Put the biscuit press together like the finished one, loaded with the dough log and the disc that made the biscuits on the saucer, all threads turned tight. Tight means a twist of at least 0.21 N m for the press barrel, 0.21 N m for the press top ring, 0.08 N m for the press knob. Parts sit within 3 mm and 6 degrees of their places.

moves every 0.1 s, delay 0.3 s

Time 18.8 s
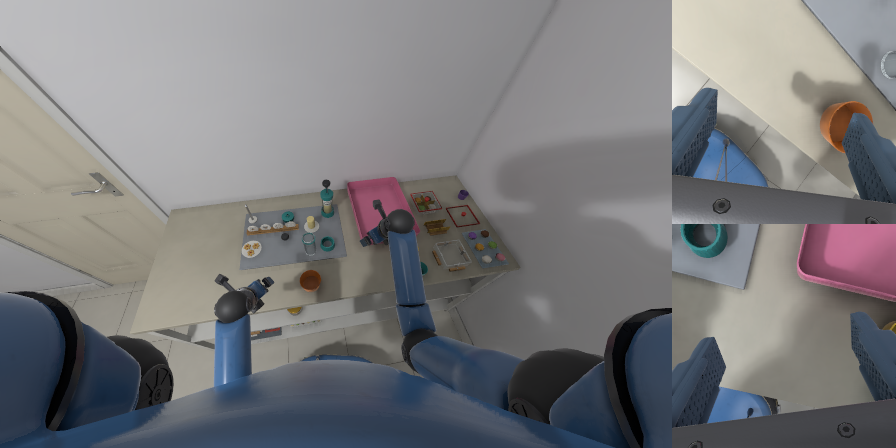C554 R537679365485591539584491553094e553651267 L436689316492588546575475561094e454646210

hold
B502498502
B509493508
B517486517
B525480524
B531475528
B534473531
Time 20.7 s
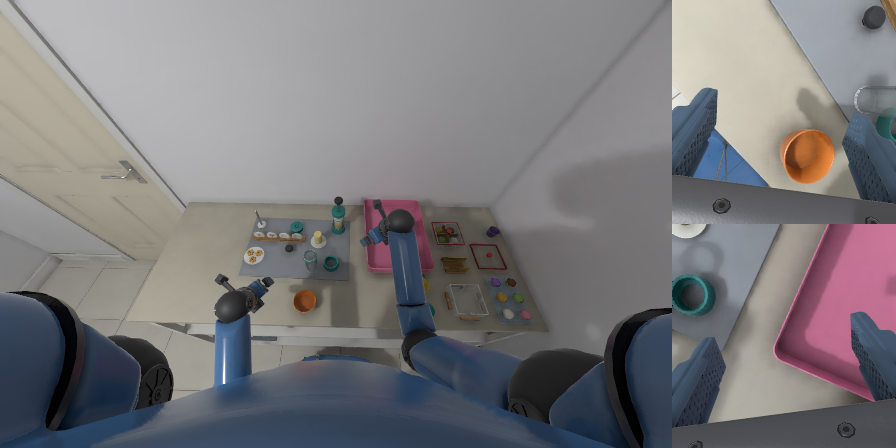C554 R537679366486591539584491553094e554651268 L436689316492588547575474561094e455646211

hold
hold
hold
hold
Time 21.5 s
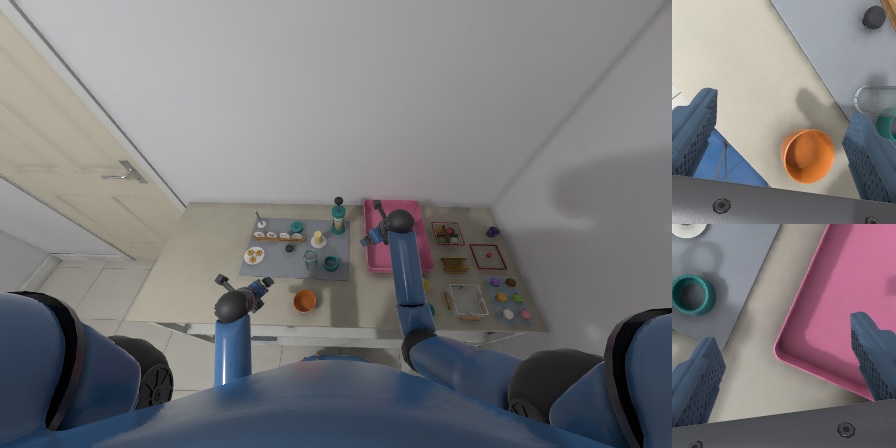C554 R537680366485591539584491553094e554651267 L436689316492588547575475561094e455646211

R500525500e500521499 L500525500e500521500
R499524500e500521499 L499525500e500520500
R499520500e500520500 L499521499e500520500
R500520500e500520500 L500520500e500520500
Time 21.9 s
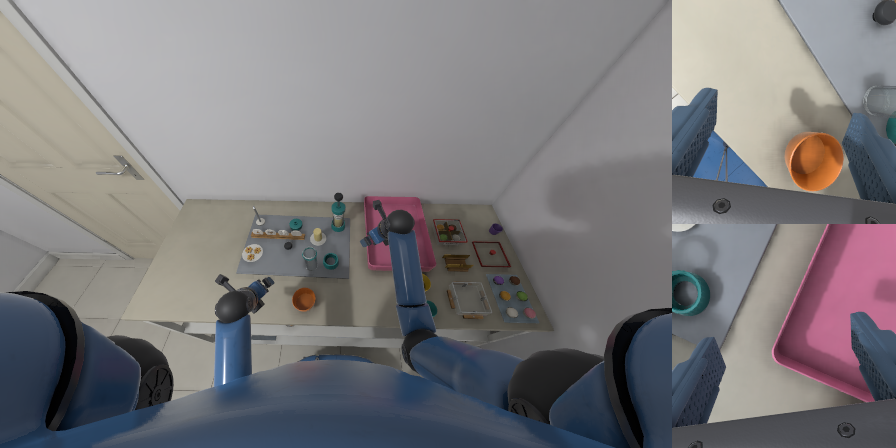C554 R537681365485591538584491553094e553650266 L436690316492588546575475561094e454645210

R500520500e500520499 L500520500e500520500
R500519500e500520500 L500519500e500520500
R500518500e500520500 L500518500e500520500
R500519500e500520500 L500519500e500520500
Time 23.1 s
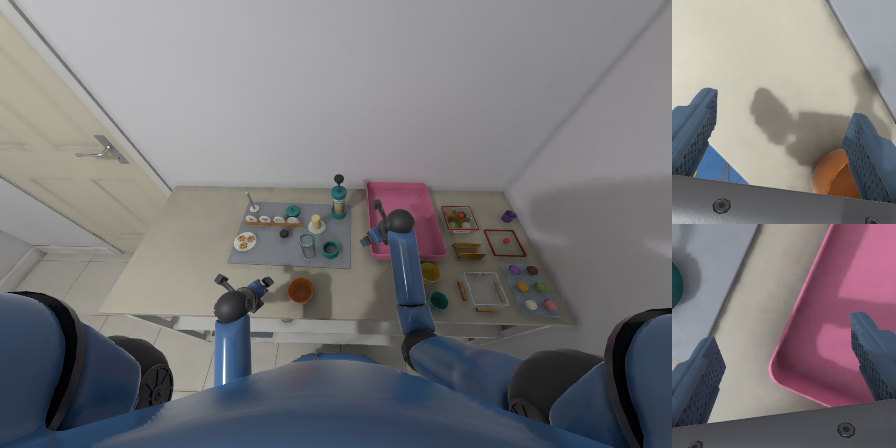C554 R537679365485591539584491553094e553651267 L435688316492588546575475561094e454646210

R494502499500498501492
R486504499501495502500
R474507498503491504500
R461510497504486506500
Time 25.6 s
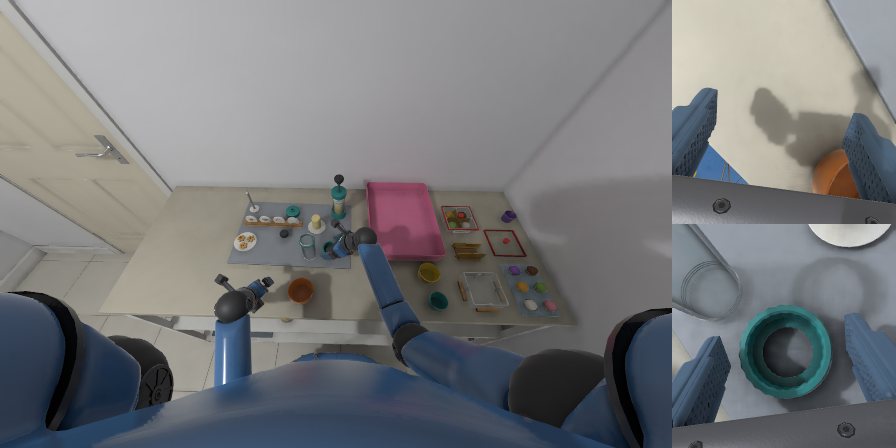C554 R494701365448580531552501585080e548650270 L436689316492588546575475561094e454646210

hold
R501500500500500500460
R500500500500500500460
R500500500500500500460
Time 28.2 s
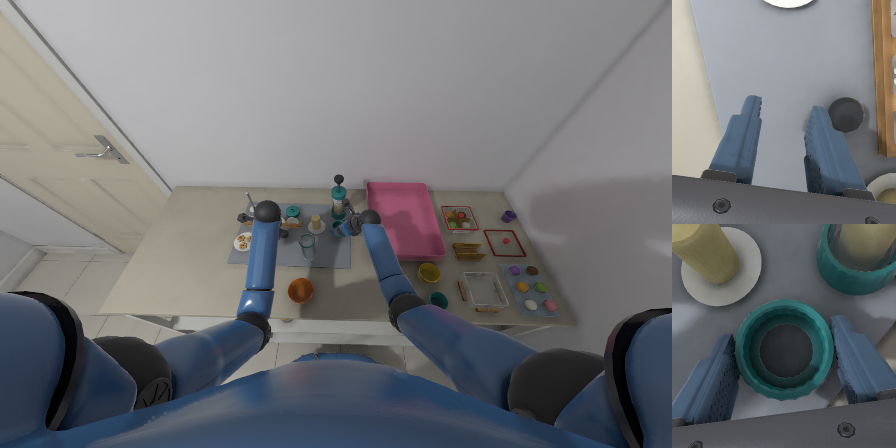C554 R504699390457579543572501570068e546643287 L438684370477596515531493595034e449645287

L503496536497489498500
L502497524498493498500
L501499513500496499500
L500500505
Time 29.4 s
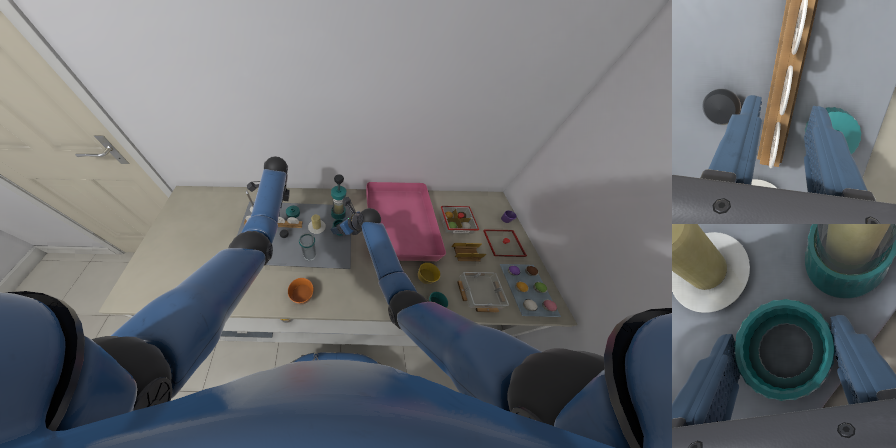C554 R505699391457579544572501569068e546642288 L440682397480598500503500600034e450621317

R499507500500500500513 L498520502501500500484
L498521502
L498519501
L499515500
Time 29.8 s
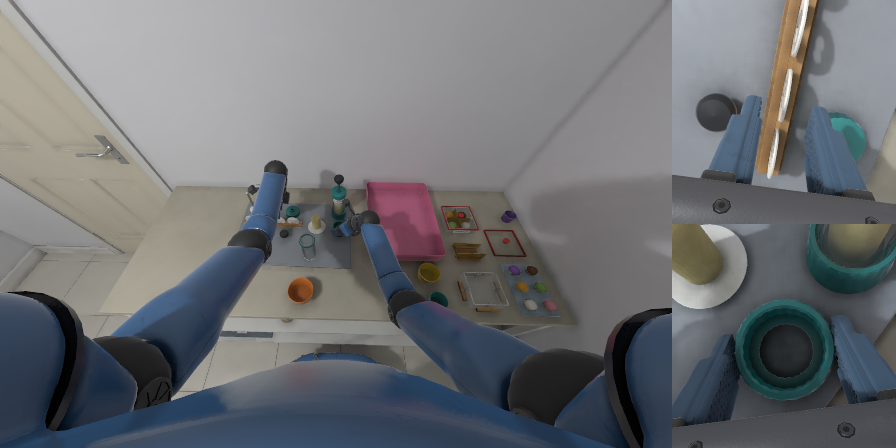C554 R505702391458580543572500569068e546642288 L439689398481598501503500600034e449619318

L499511500
L499505500
hold
hold
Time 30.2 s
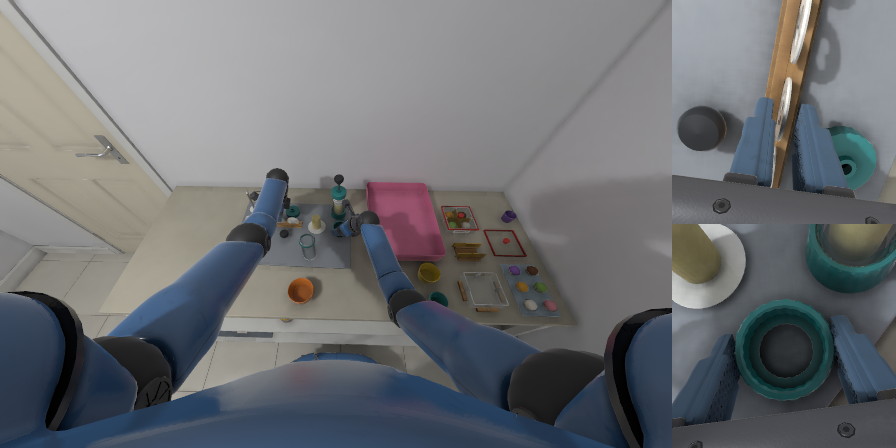C554 R505702391458580544572500569071e546642288 L439696398481598501503499600018e449616321

L500500500500500500482
hold
hold
hold
hold
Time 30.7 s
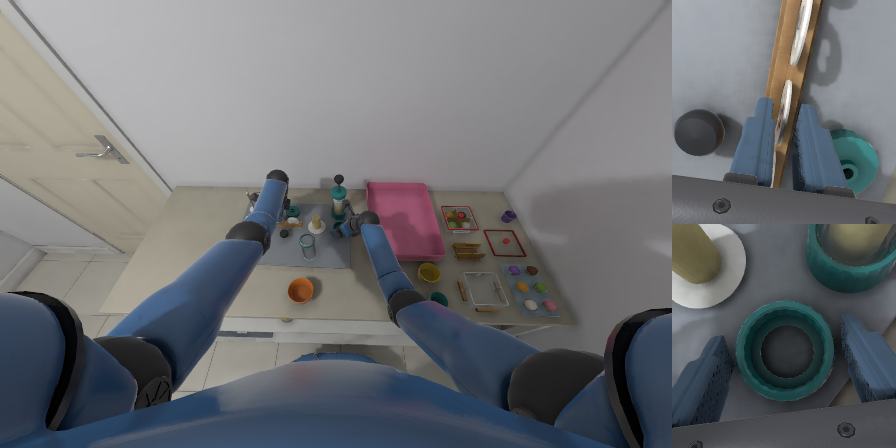C554 R505702391458580544572500569081e546642288 L439696398481598501503499600018e449615321

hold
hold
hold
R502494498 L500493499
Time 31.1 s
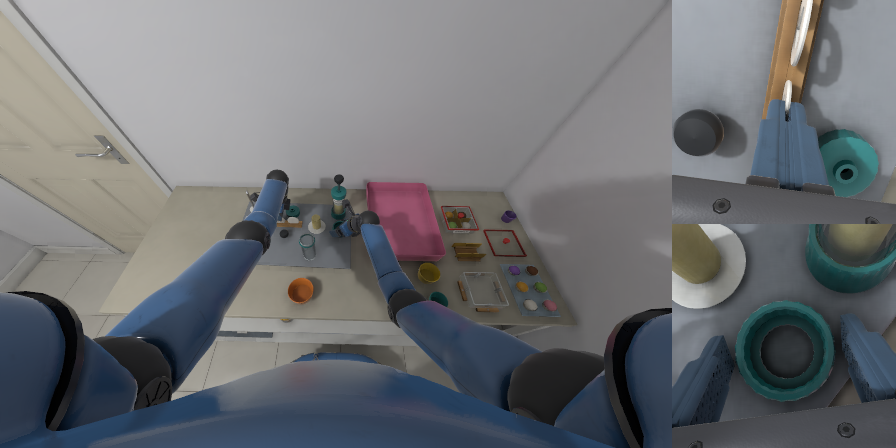C554 R505702391458580544572500569081e546642288 L439696398481598501503499600002e449615321

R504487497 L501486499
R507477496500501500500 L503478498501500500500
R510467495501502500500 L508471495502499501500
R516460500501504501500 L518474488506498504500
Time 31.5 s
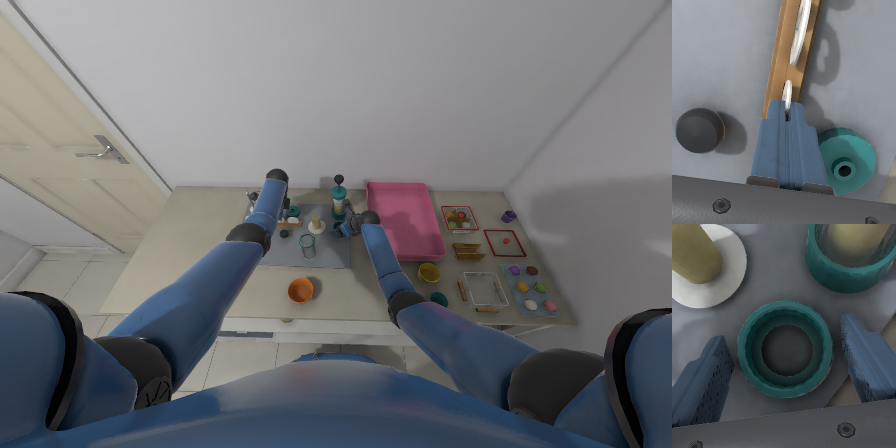C554 R506698390458580544572500569081e547643287 L439692398481598501503499600002e449618319

R521457505502506502500 L527479482509497506500
R525453508502507502500 L535481477512497507500
R527450509502508502500 L543480475515496508500
R525452510503508502500 L550484475518495507500
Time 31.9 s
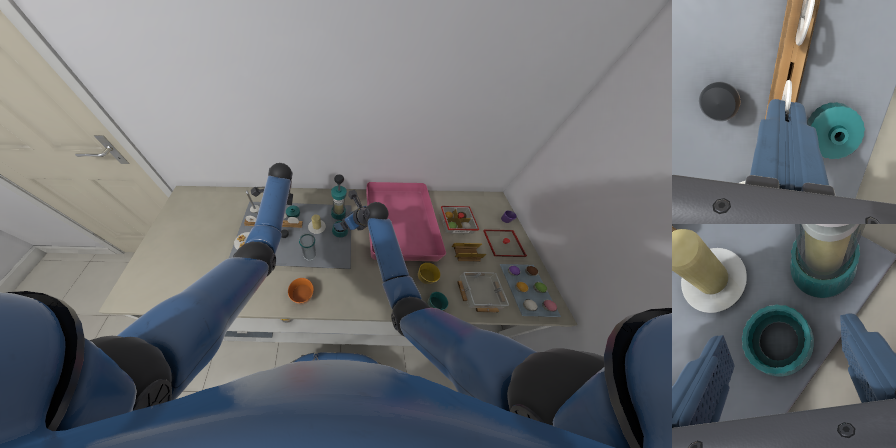C554 R513683391460578548576500565081e549645284 L446682394476597510501490600002e453630309

R521460508503506501500 L554490479520496504500
R516471506502505501500 L557500486522498500500
R509482504 L559509492524499496500
R504491502500501500500 L559516498524501492500
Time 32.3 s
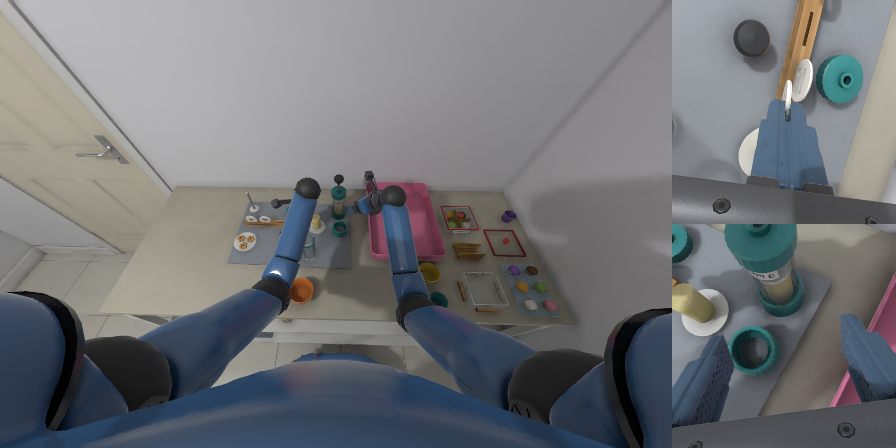C554 R523663394463575555583500556081e552644286 L467675384466588533497464593002e462642290

L557520503523502490500
R500500500 L550521504520503490500
L542518503517503491500
L531512502512502493500
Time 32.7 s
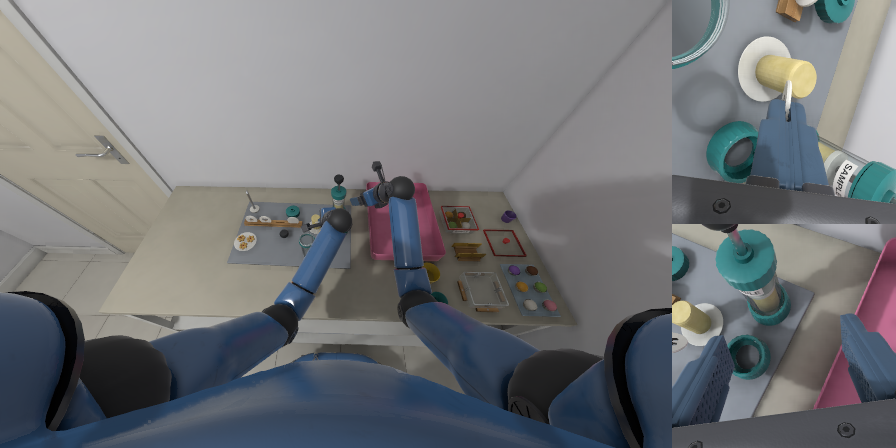C554 R526657395465574557585500553081e552643288 L493681382474574562492434575002e467646278

L519507502507501496500
L509504502504501498500
hold
hold
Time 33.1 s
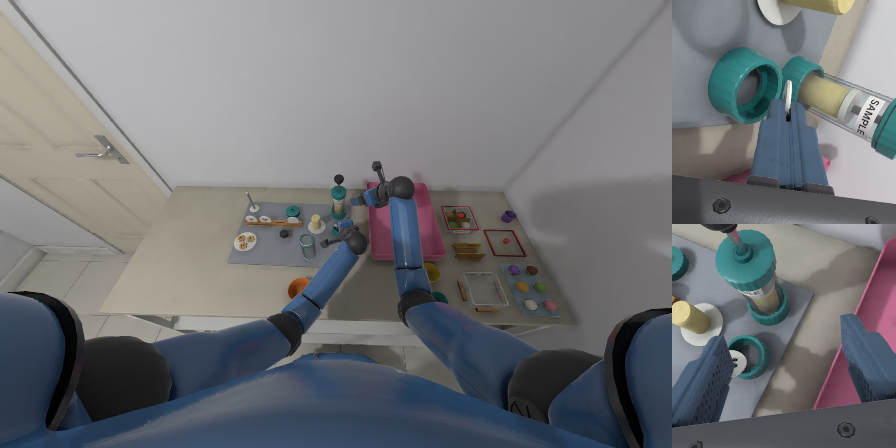C554 R526657395465574557585500553081e552643288 L507687383482563576486422561002e469647275

hold
L498504502
L497508505
L496512508
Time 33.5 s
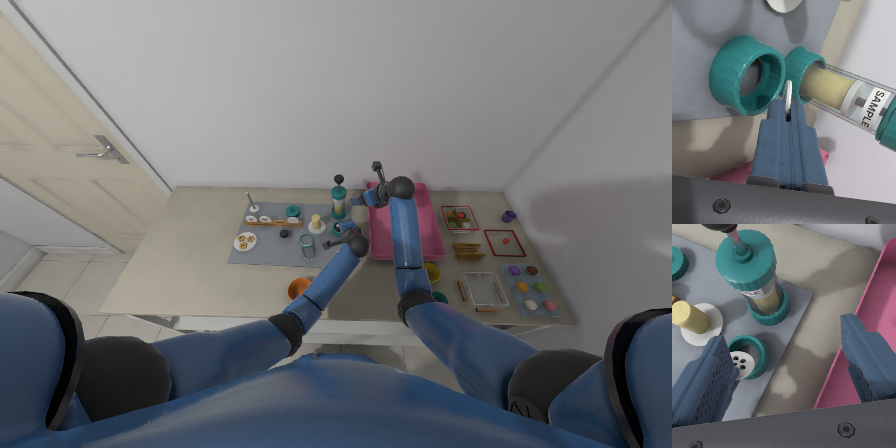C554 R526658395465574557585500553081e552643288 L508688384484562577486421560002e469647275

L494515510500499501500
L495514507
L498511503
L499508501
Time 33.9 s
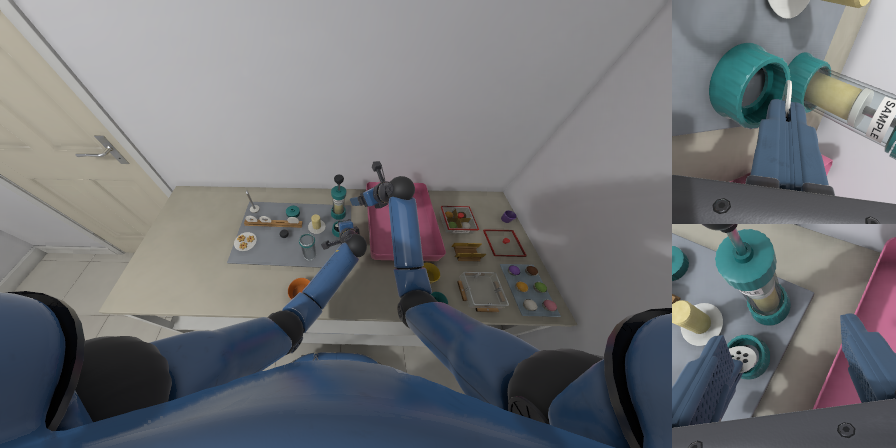C554 R526658395465574557585500553081e552643288 L506693387483562577486421560002e470646277

L500506500500500500510
L500503500500500500508
hold
hold
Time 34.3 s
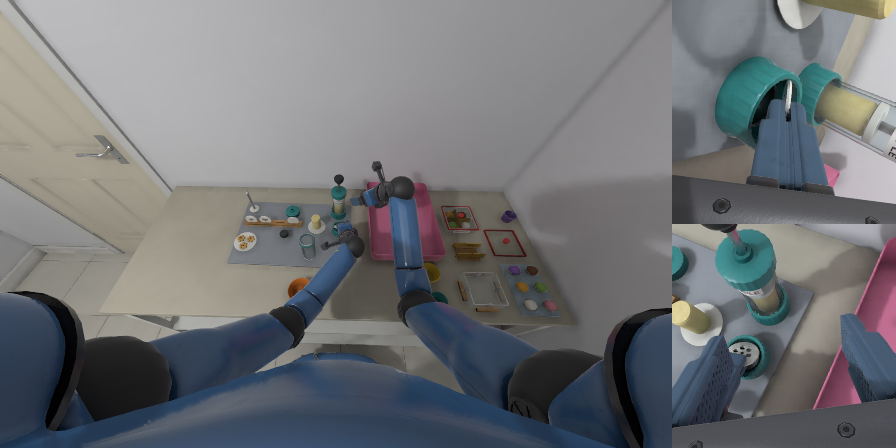C554 R526658395465574557585500553081e552643288 L505697388482562577486421560002e471645279

L500500499
hold
hold
hold
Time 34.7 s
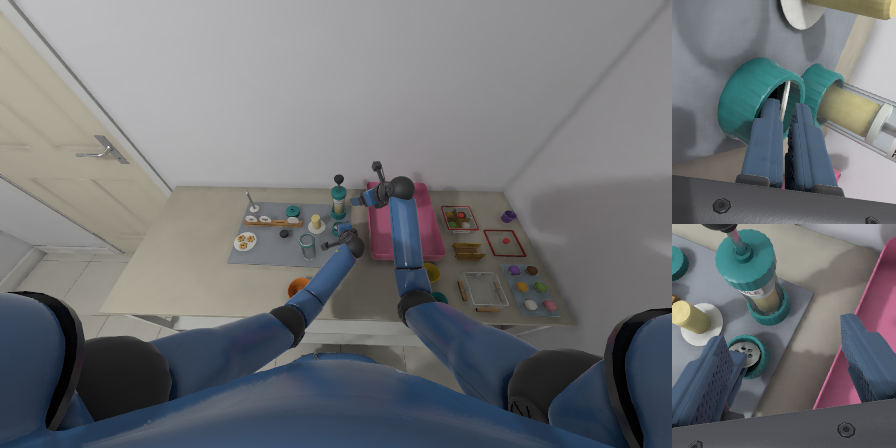C554 R526658395465574557585500553081e552643288 L505697388482562577487421560010e471645279

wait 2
L500498497
L501495494
L502492492
L502489490500500499500
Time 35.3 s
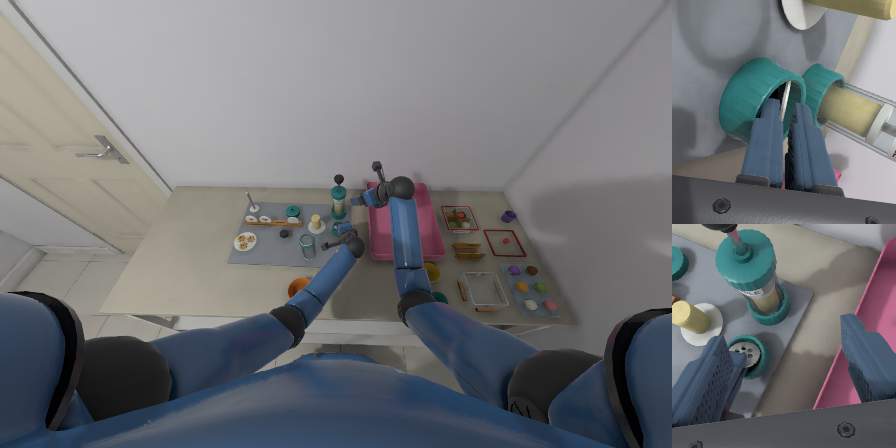C554 R526658395465574557585500553081e552643288 L505697387482562577487421560010e470646278

L501485487501498496500
L501481485501495490540
L498478483502488478540
L493476482503481467540
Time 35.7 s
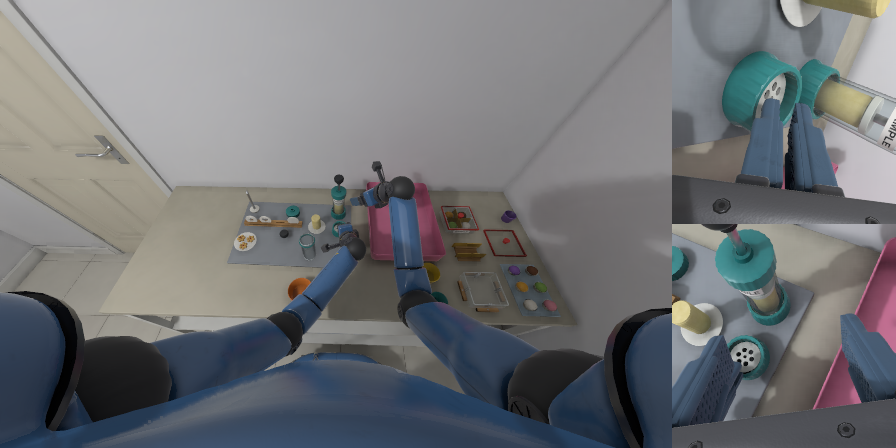C554 R526658395465574557585500553081e552643288 L506692383483562577484421560010e468648274

L490475482502477460540
L490474481500474455540
L490473481498473454540
R500500500500500500479 L490474482497472454533
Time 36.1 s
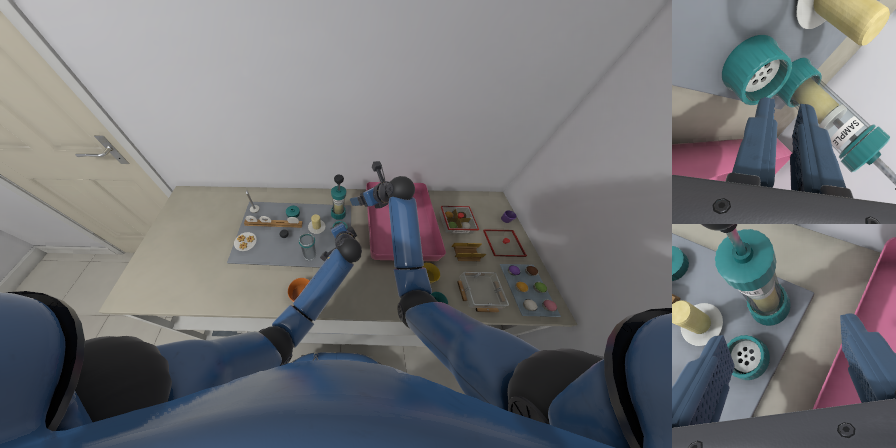C554 R526658395464574557585500553081e552643288 L503680374495566575428445543038e462651266

R501502500501500501500 L489477483495471455500
R499504500502499501500 L488479484493471455500
R492507499502498501500 L487482486491470456500
R483510499501496502500 L485485488489470458500
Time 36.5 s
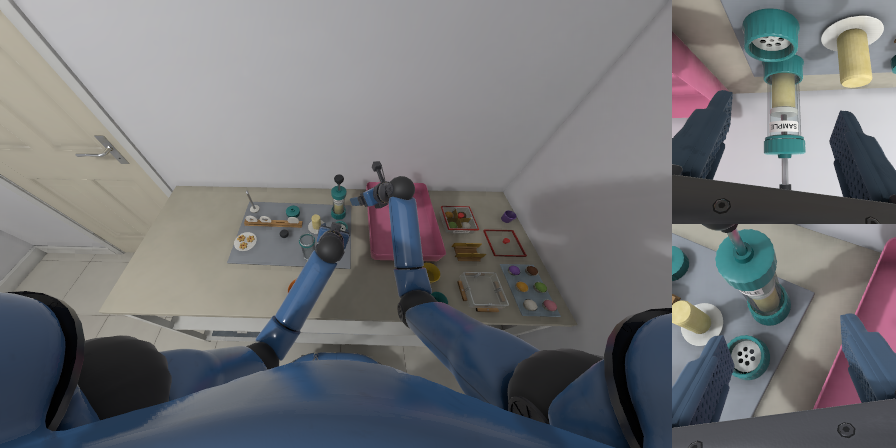C554 R526658395464574557584500554081e553643287 L499670366509568573401502510078e455653258

R473516498501494502500 L484488490487469459500
R464520497502492501500 L483491491485468459500
R456524496502491502500 L482494493484468460500
R452526495502490502500 L481497494482468461500
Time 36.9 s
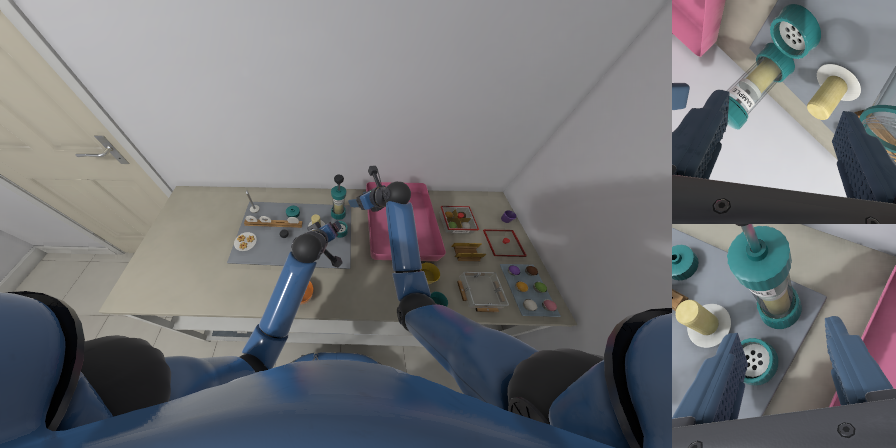C554 R519663395459572556581501559060e551644286 L492663361522570568429559462078e451654253

R452526495503490502500 L481500496481467462500
R454524495503491503500 L480501497480466464500
R460520496502492502500 L479502497478466465500
R469516497502493502500 L480502497478466466500
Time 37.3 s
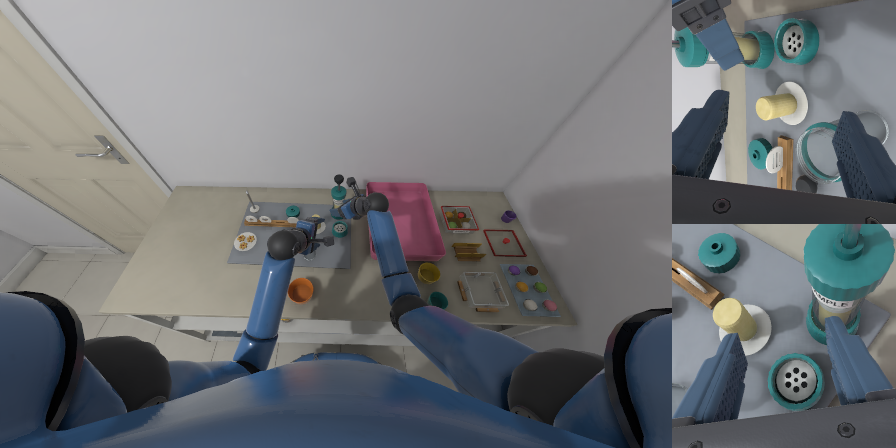C554 R498674393449569552572500570060e546644285 L484662358532571563500566425078e449654251

R479511498502496501500 L482502498479469470500
R488506498501498501500 L485502498482475475500
R495502499 L489501499487482483500
R499500499500499500500 L494500499492489490500
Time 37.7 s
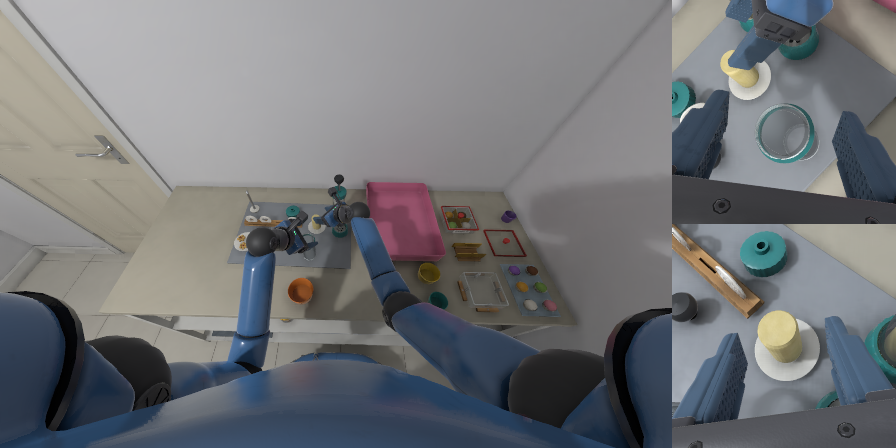C554 R484682392442566548564500577060e542642287 L475663357539573557564523427078e448654251

R500499500 L498500500497495495500
hold
hold
hold
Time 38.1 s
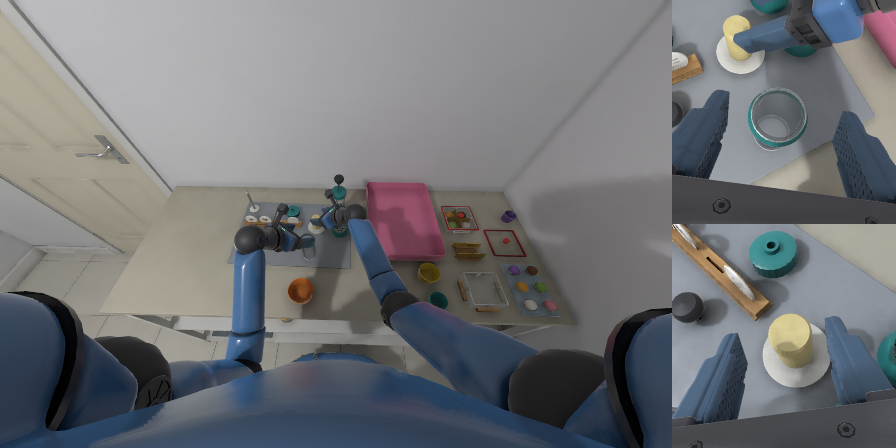C554 R483683392441565548563500577060e542642287 L472663356542573554579500439078e448654252

R499503501
R497507503
R495512505
R494517507500500500492
R494518507
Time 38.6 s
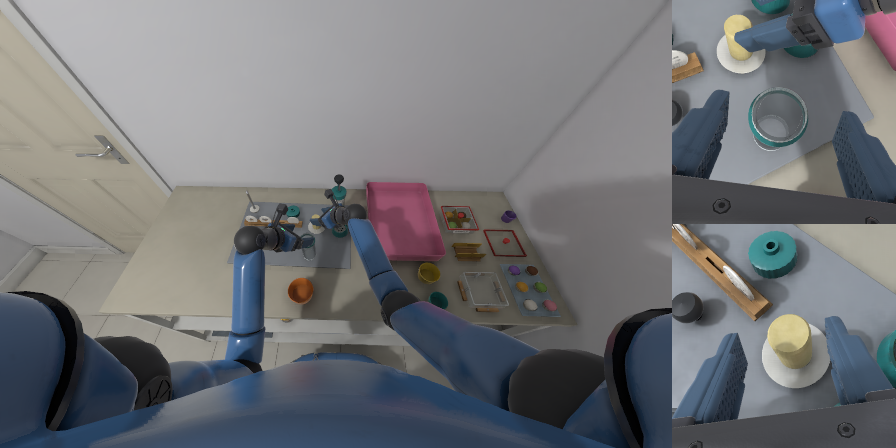C554 R482684392441565548563500577060e541641288 L472663356542573555579500439078e448654252

R494516506
R495513504
R496508503
R498504501
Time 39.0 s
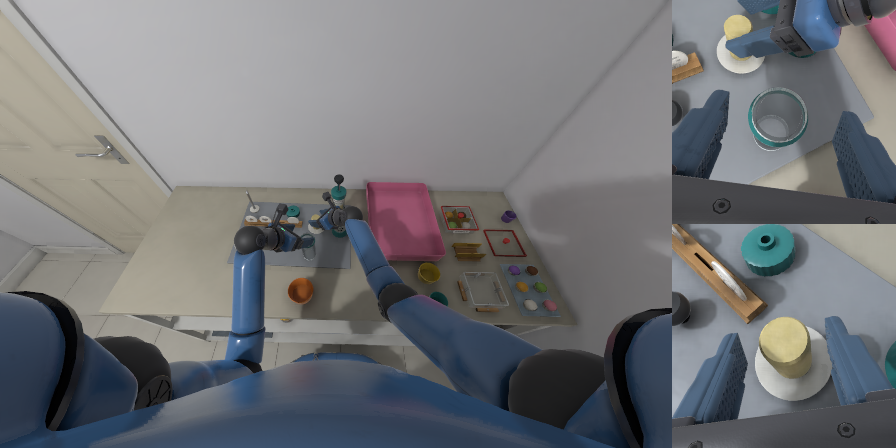C554 R480691395441565548563500578060e539638293 L472663356542573555579500439078e448654252

hold
hold
R500499500500500500483
hold
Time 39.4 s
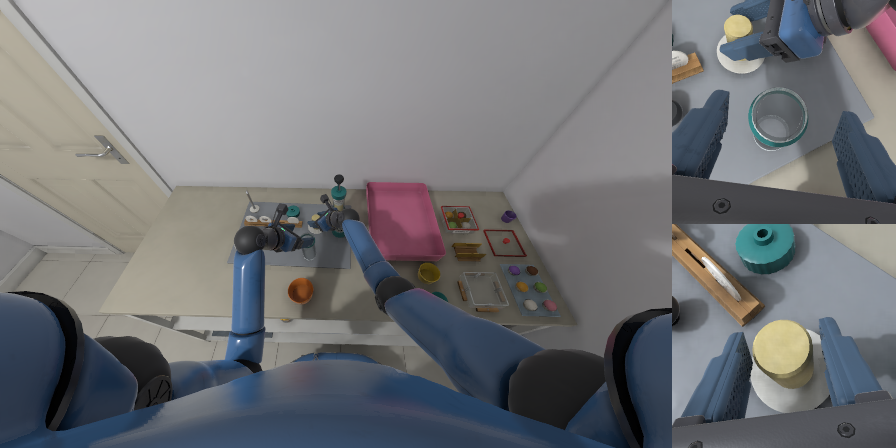C554 R478694396441565548563500577052e538637294 L472663356542573555579500439078e448654252

hold
hold
hold
hold
R501500500500500500497
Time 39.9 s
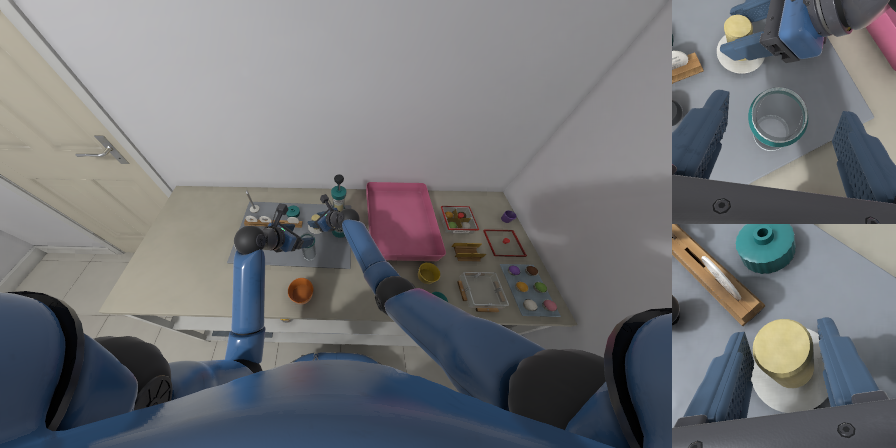C554 R478694396441565548563500577035e538637295 L472663356542573555579500439078e448654252

hold
hold
hold
R500494500
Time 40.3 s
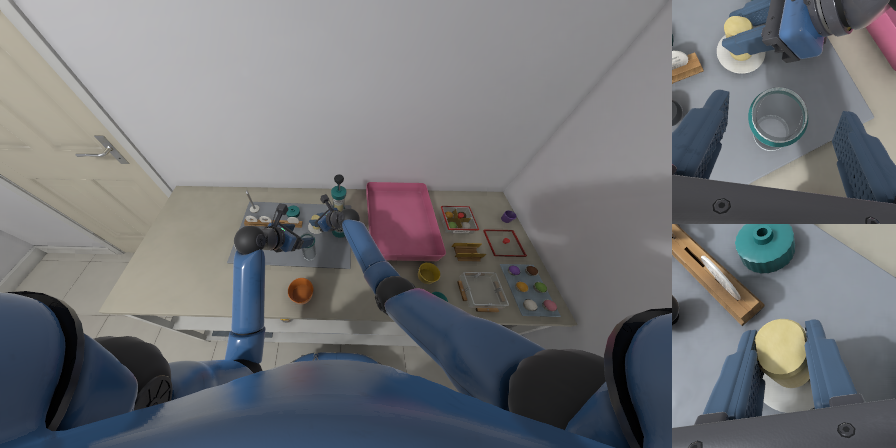C554 R478694396441565548563500577033e538637295 L472663356542573555579500439078e448654252

R500488499
R501480498
R503475495500501500500
R508480487500503500500 L500499499
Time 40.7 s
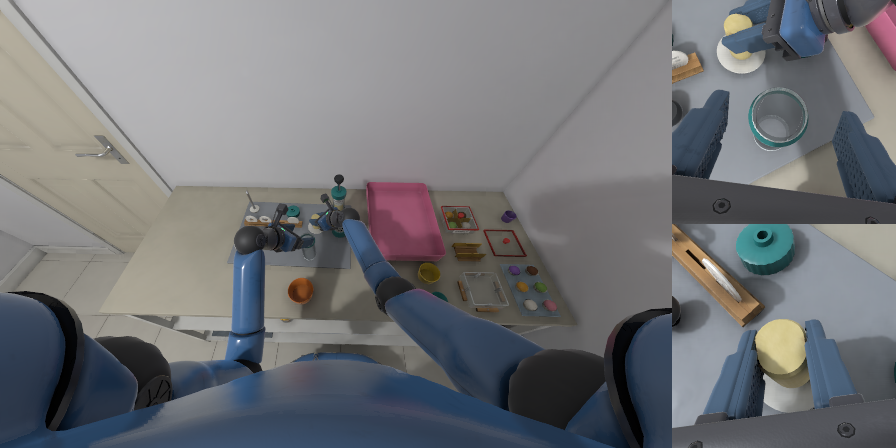C554 R478692396441566548563500577033e538637294 L472663356542573554579500439078e448654252

R513489478500505500500
R517495473500506500500
R518497473500506500500
R514499479500505500500
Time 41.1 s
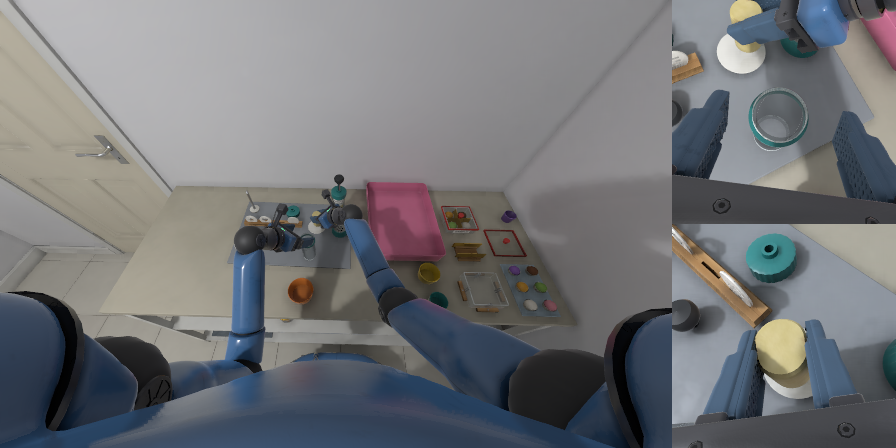C554 R483684389444566551568500574033e541643285 L472663356542573554579500439078e448654252

R508499487500503500500
R503500494
hold
hold
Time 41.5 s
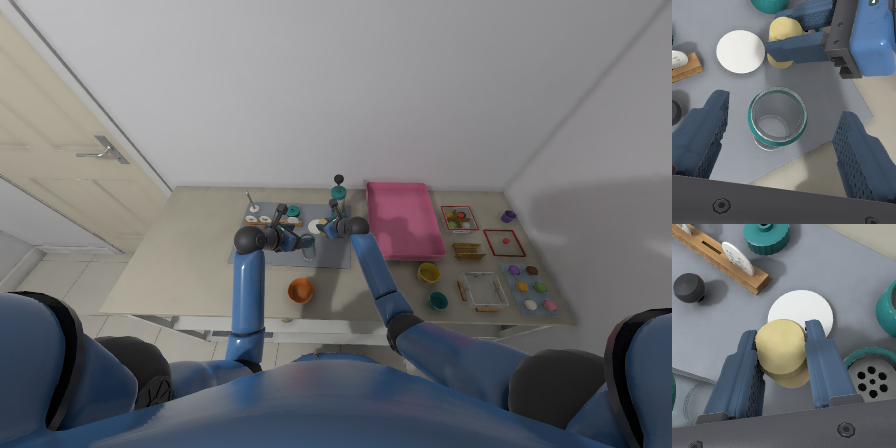C554 R488683381448566554572500569033e545649274 L472663356542573555579500439078e448654252

hold
R505500503 L501503501
R511500507 L503508503
R519501513500501501500 L505513506499500501500
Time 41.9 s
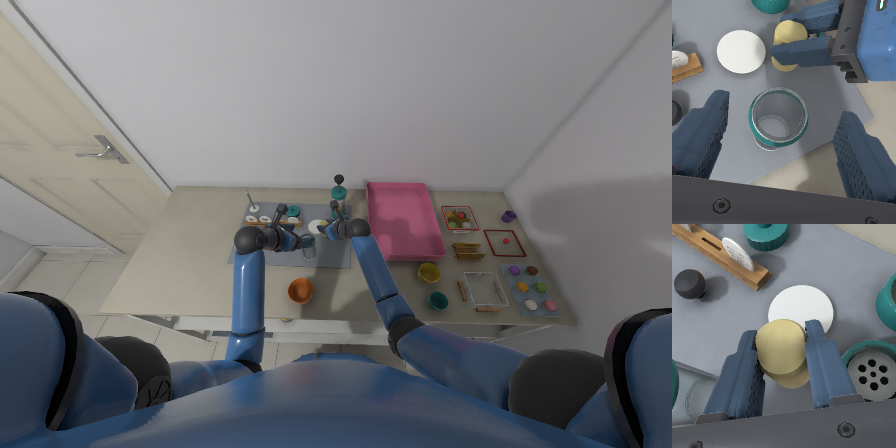C554 R488683381448566554572500569033e545649273 L472663356542573555579500439078e448654252

R525503517 L505517507499500501490
R528503518 L506518508
R526503517501500500500 L506517506
R518505511 L504513504
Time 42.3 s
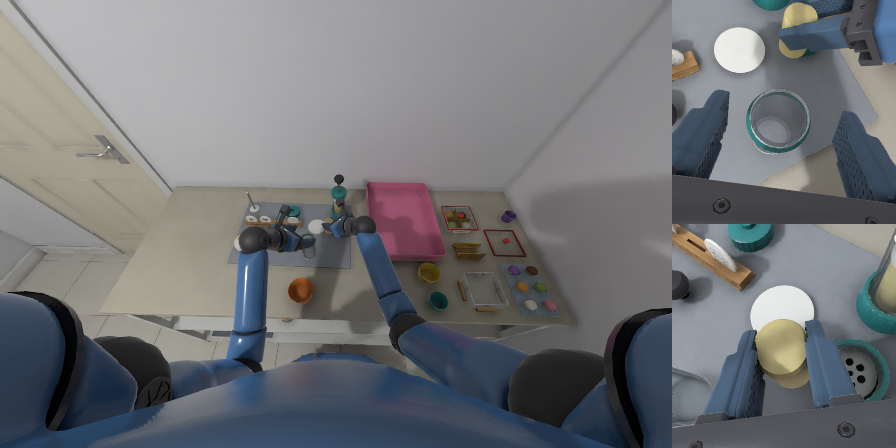C554 R498684387448565555573501569033e547648276 L474670359541574554579500439078e448654253

R509508505 L502509503500500500460
R503510501 L501504501500500500460
R500511500 L500501500500500500460
R500510500 L500501499500500500490
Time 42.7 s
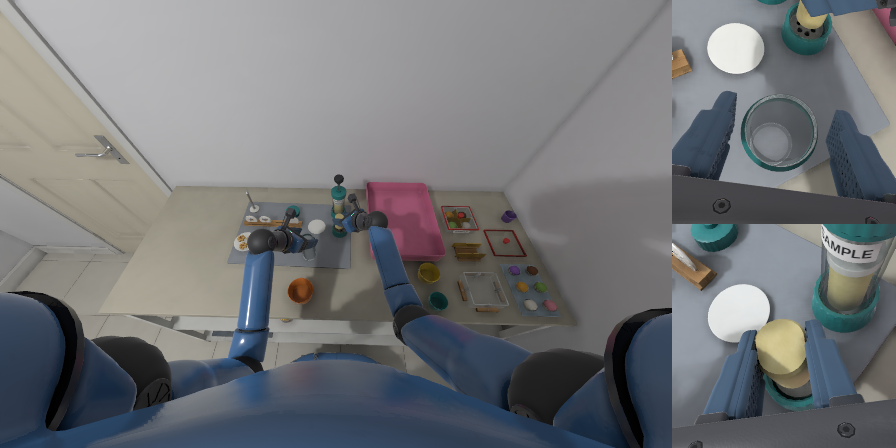C554 R504688391447565555572500569033e549646280 L476675361541574554579500439052e448654253

R500508500500500500519 L500501500500499500490
R500504500 L500501500500499500490
L500501500500500500500
hold
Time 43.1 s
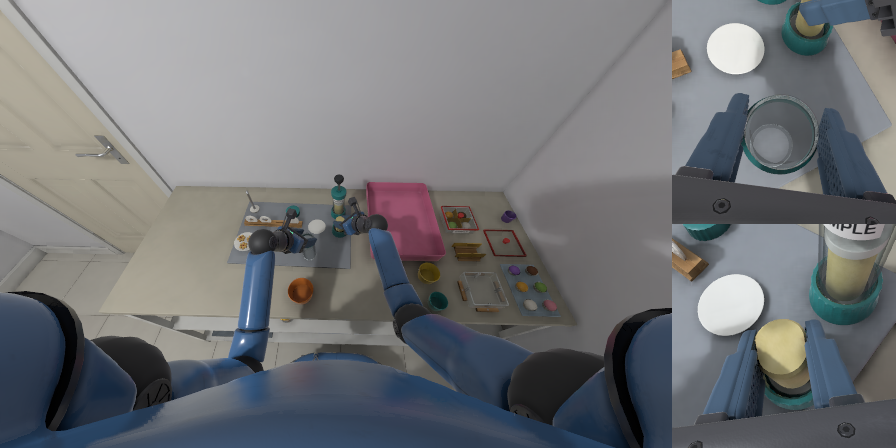C554 R504691391447565555572500569033e549646281 L476675361541573554580500439052e448654253

hold
hold
hold
hold
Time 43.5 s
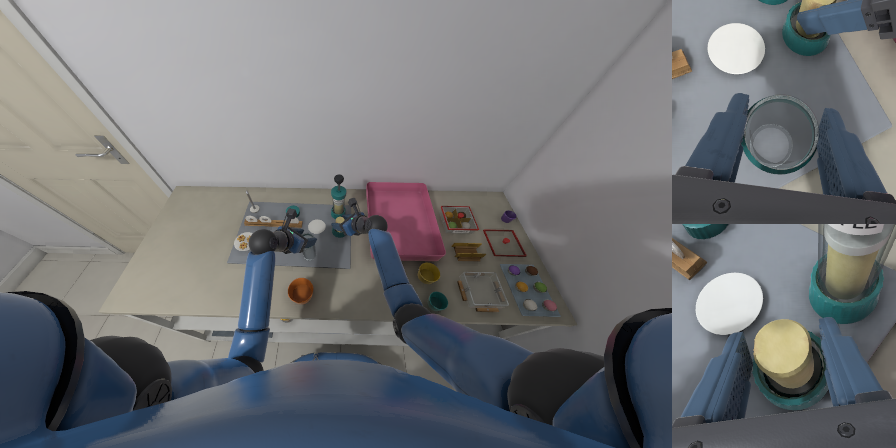C554 R504692391447565555572500569052e549646281 L476675361541573554580500439052e448654253

R502494498
R504488496500500499500
R505482494503498497500
R506480493507494493532
R504484495514486484500
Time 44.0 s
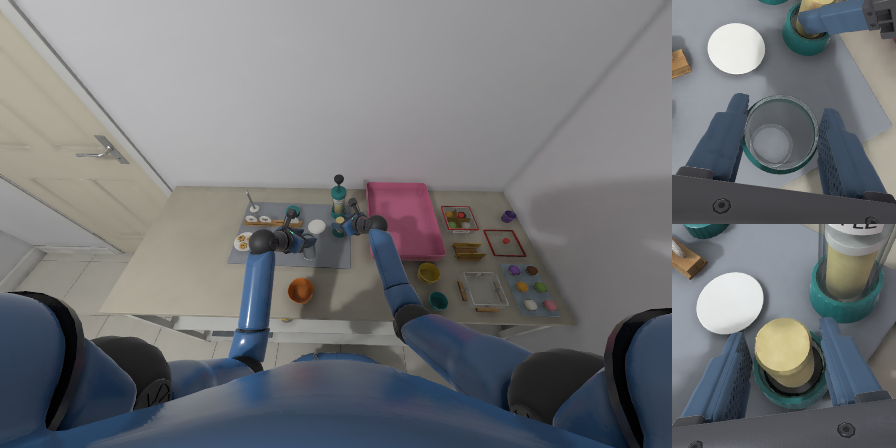C554 R505690391448565555572500569052e549647279 L476675361541573554580500439052e448654253

R501491496522479474500
R499495497526474468500
R499498498527472465500
R499498498527472464500
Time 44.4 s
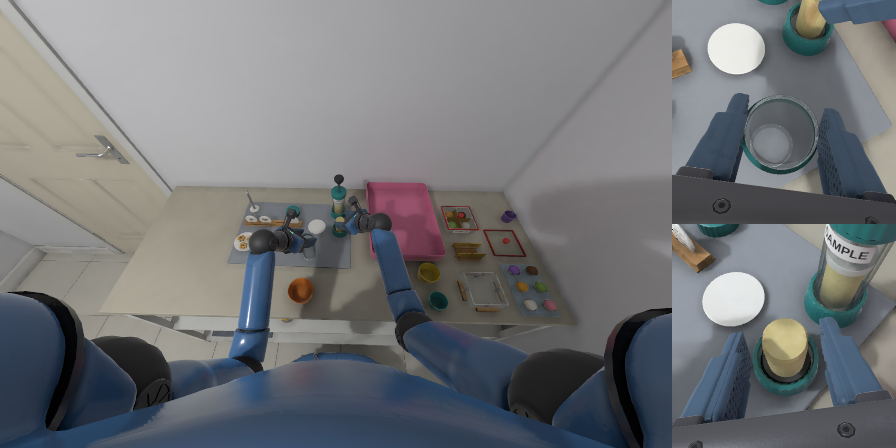C554 R507682388452565559553468578073e550649275 L476675361541573554580500439052e448654253

R499498497526472462500
R499498498525472461500
R498498498524472460500
R499498497522473459500
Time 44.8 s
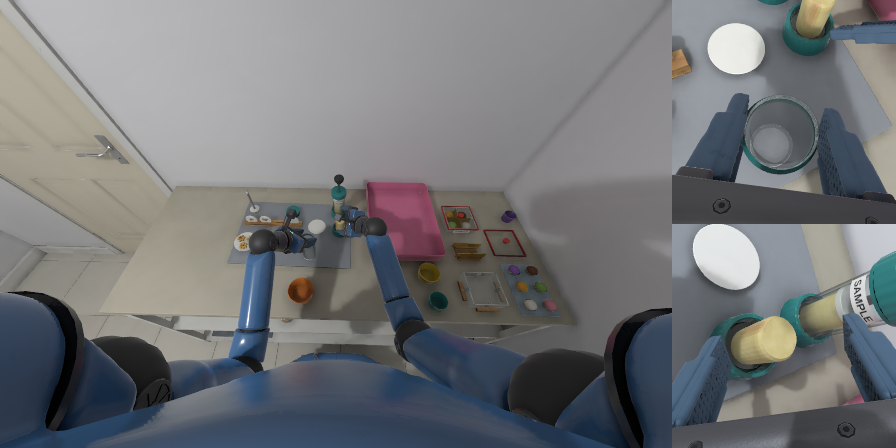C554 R506681387461563567488424565084e549650270 L476675361541573554580500439052e448654253

R499497497521473458500
R499497498520474458500
R498498498519474457500
R499499498518475456500
